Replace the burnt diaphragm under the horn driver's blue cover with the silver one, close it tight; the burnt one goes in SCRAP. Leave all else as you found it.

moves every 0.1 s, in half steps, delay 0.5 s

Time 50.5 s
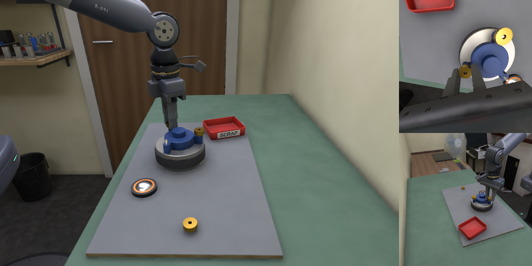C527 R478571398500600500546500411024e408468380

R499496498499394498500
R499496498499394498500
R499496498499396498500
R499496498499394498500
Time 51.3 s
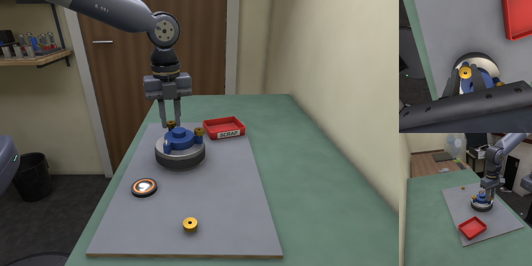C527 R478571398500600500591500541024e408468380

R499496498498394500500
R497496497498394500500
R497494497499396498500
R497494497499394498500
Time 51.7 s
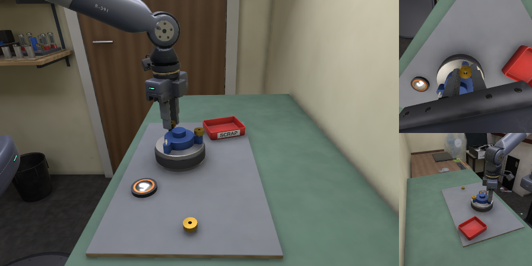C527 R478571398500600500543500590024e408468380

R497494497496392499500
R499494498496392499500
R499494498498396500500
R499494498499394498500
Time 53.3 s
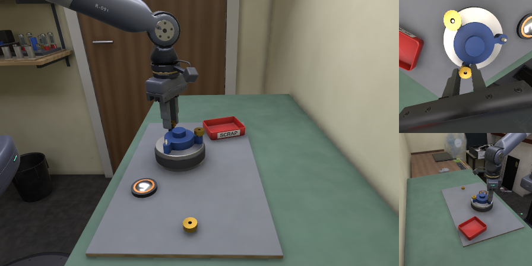C527 R478570398499600500462500407024e408468380

hold
R499494498500506500512
R499494498500514500500
R499496498500538500500
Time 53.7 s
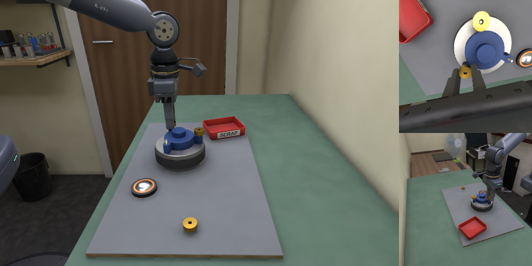C527 R478570398500600500500500400024e408468380

R498500500500564500500
R498500500500586500500
R498500500502600500500
R498500500502604500500
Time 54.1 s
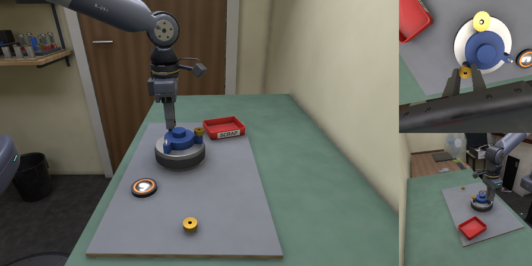C527 R478570398500600500499500400027e408468380

R499498498502608500500
R498498500500606500500
R498498500500606500500
R498500500502608500500
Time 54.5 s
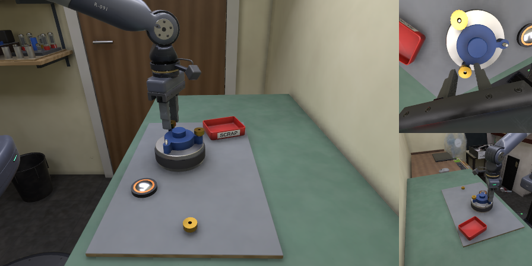C527 R478570398500600500455500410036e408468380

R499500498502608500500
R499498498502608500500
R500498500500608500500
R498498500500606500500
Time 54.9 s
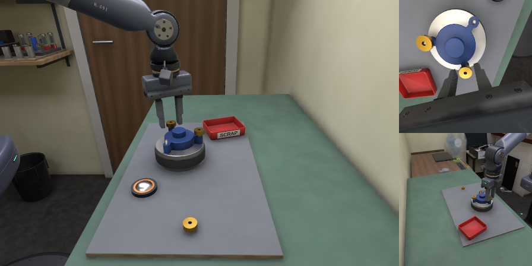C527 R478570398500600500405500469036e408468380

R498500500502608500500
R499500498502606500500
R499498498502608500500
R498498500502606500500
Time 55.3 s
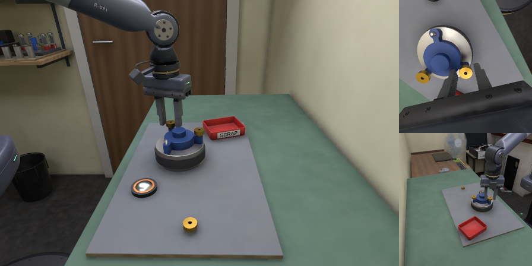C527 R478570398500600500413500550036e408468380

R498498500500606500500
R498500500500606500500
R498500500502606500500
R498500500502608500500
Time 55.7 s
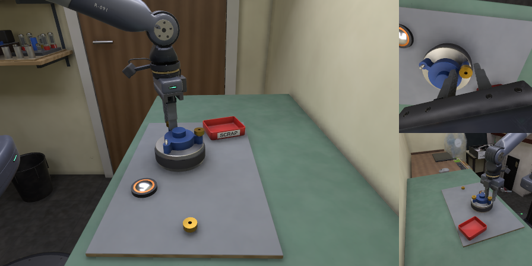C527 R478570398500600500476500597036e408468380

R500498498500606500500
R499498498500596500500
R498498500502580499476
R498498500502542499500
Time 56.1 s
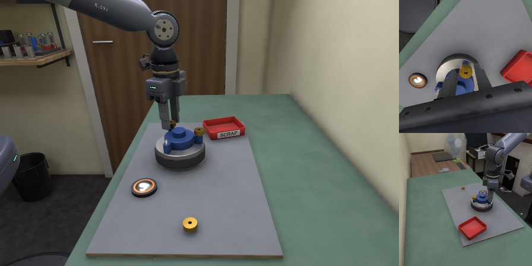C527 R478570398500600500562500579036e408468380

R498498500500506500500
R499498498498466500500
R499498498498436500500
R498498500500414500500
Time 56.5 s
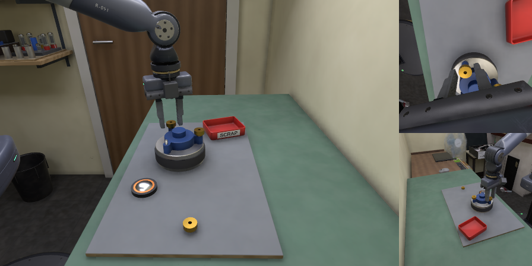C527 R478570398500600500598500522036e408468380

R498498500500398500500
R498498500498394500500
R499498498498392500500
R499498498498394500500
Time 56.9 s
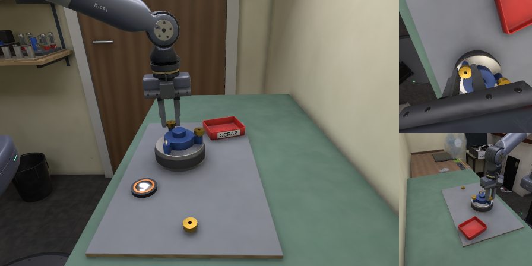C527 R478570398500600500599500515024e408468380

R499498498498392500500
R499498498498392500500
R499498498498390500500
R499496498498392500500
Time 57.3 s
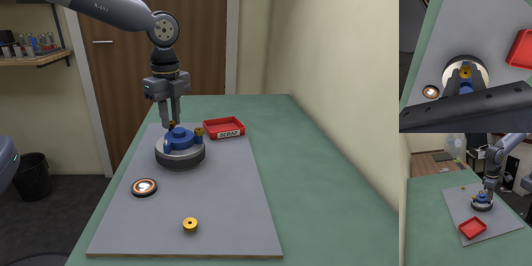C527 R478570398500600500564500577024e408468380

R499496498499392498500
R499496498499394498500
R499496498497394497500
R499496498497392497500
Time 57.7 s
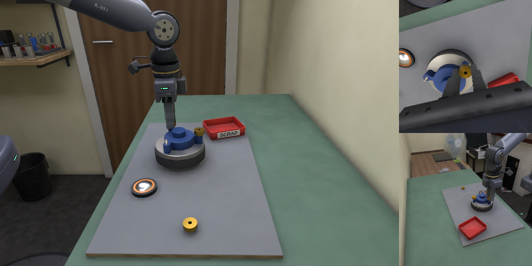C527 R478570398500600500489500599024e408468380

R499496498499394498500
R499496498499392498500
R499496498499394498500
R499496498499392498500
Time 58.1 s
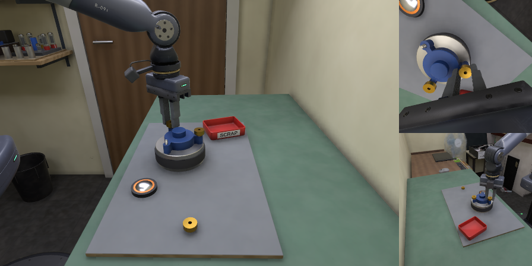C527 R478570398499600501420499560024e408468380

R499496498499394498500
R499496498499392498500
R499496498499394498500
R499496498499404498500
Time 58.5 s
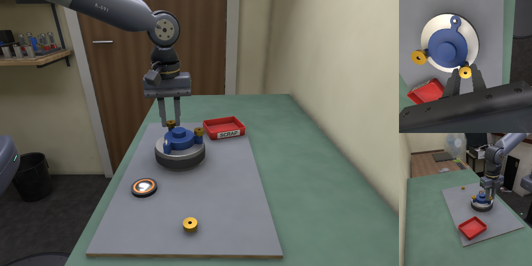C527 R478570398499600500401499483024e408468380

R499496498500422498500
R499496498500454500500
R499496498500484500500
hold
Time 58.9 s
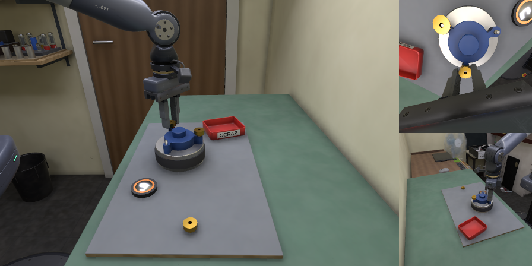C527 R478570398499600500445500416024e408468380

hold
R499496498500504500512
R499496498500512500500
R498496500500538500500
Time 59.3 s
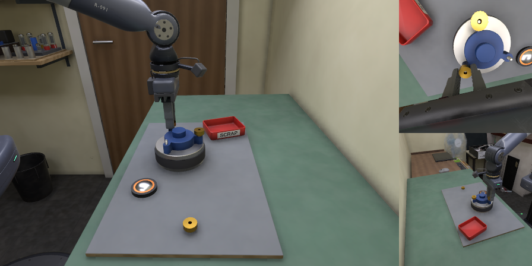C527 R478570398500600500499500400024e408468380

R498500500500564500500
R498500500502586500500
R498500500502600500500
R499498498500604500500
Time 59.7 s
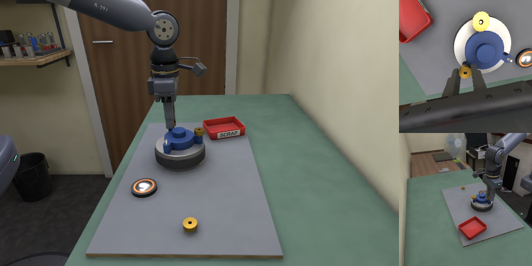C527 R478570398500600500498500400033e408468380

R498498500500608500500
R498498500502606500500
R498500500502608500500
R499500498500606500500
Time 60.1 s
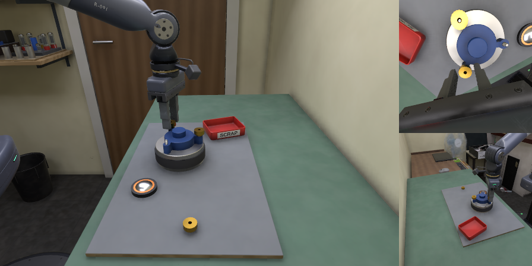C527 R478570398500600500455500411036e408468380

R499500498500608500500
R498498500502608500500
R498498500502608500500
R498498500502608500500
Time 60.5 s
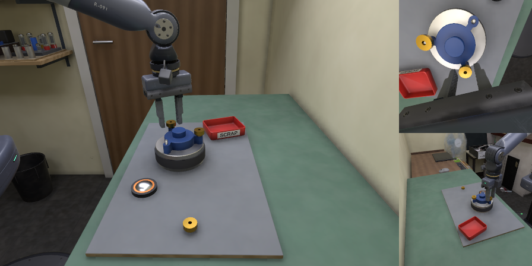C527 R478570398500600500405500470036e408468380

R499500498502608500500
R499500498500606500500
R500498500500606500500
R500498500502606500500
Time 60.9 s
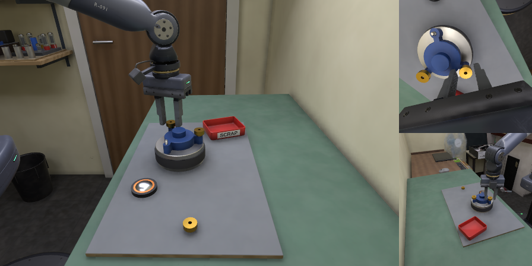C527 R478570398500600500413500549036e408468380

R498500500502608500500
R499500498502608500500
R498498500500606500500
R498498500500608500500
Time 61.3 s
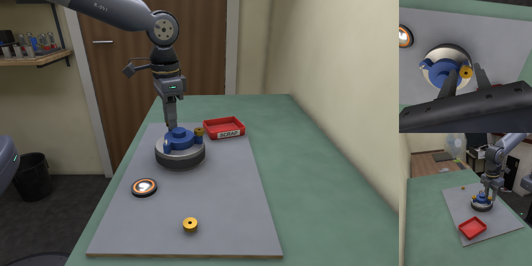C527 R478570397500600500476500597036e408468380

R498500500502606500500
R499500498502596499500
R499498498500578500476
R498498500500544500500
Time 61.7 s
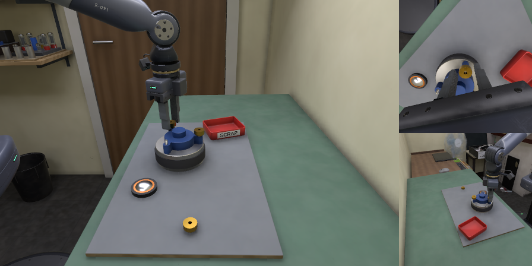C527 R478570398500600500562500578036e408468380

R498498500500504500500
R498498500500466500500
R498498500500436500500
R498498500500412500500
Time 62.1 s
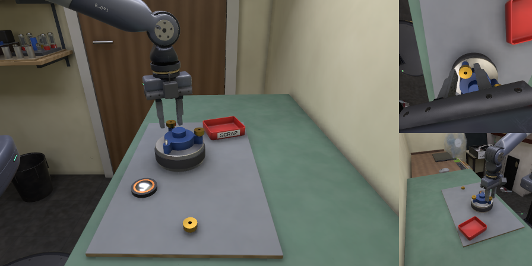C527 R478570398500600500598500522036e408468380

R499496498498400500500
R499496498499394498500
R499496498499394498500
R498496500498390500500
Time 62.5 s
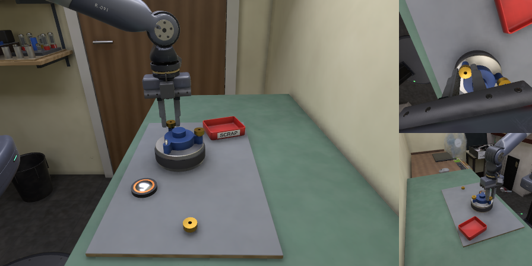C527 R478570398500600500599500514024e408468380

R498496500498392500500
R499496498498392500500
R499496498498394500500
R499496498498394500500
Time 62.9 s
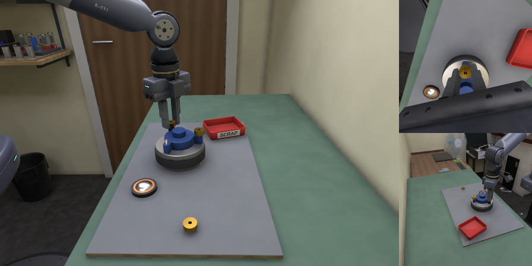C527 R478570398500600500565500576023e408468380

R499496498498394500500
R499496498498392500500
R499496498499392498500
R499496498499390498500
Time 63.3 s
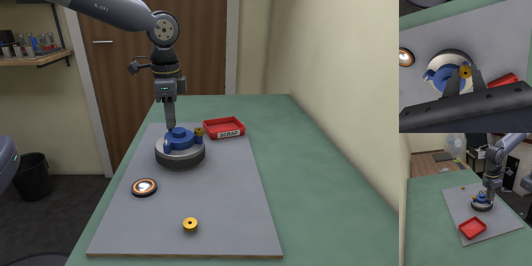C527 R478570398500600500488500599023e408468380

R499494498497394497500
R499494498497394497500
R499494498499392498500
R499494498499392498500
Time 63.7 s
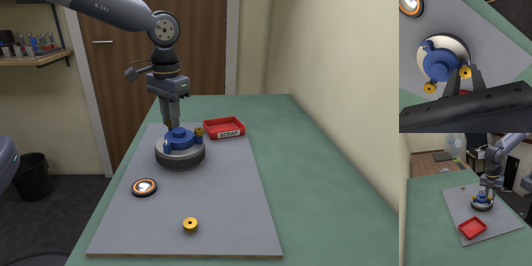C527 R478570398499600501421499561023e408468380

R499494498499394498500
R499494498499394498500
R499494498500396498500
R499494498500406498500
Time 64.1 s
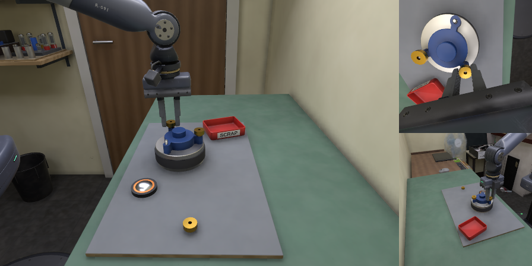C527 R478570398499600500401499483023e408468380

R499494498499420498500
R499494498500452500500
R499494498500482500500
hold
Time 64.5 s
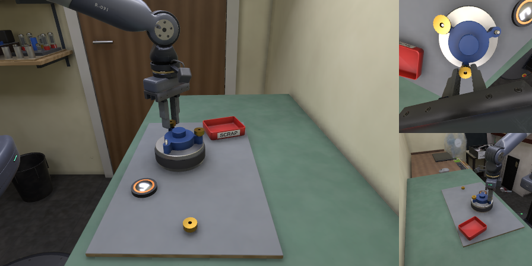C527 R478570398500600500453500411023e408468380

hold
R499494498500506500512
R499494498500514500500
R499496498500538500500
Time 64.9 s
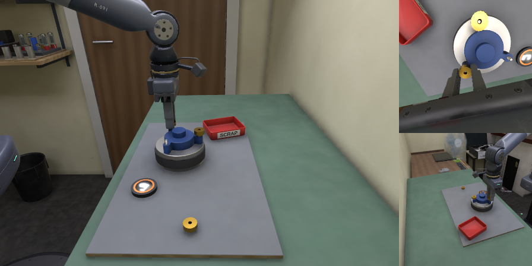C527 R478570398500600500500500400023e408468380

R498500500500564500500
R498500500500586500500
R498500500502600500500
R498500500502606500500
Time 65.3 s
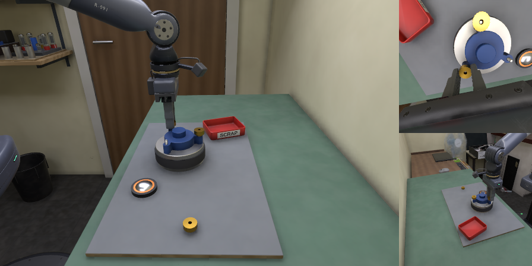C527 R478570398500600500499500400026e408468380

R498500500500608500500
R498498500500606500500
R498498500502608500500
R499498498502608500500
